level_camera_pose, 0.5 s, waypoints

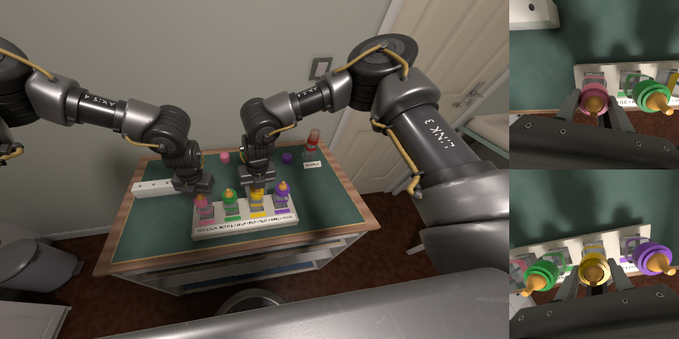R 6 496 339, -1 100 0, 98 1 20, 50. L -181 497 309, -1 100 0, 99 1 -11, 50. Base. Camera 643, 0 75 67, 100 0 0
R502624335499600500598501520050 L455624327499600500599501489050 B500500500

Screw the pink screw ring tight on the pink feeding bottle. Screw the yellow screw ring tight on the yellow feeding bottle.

R502624335500600500557500418045 L455624327500600500528500404045
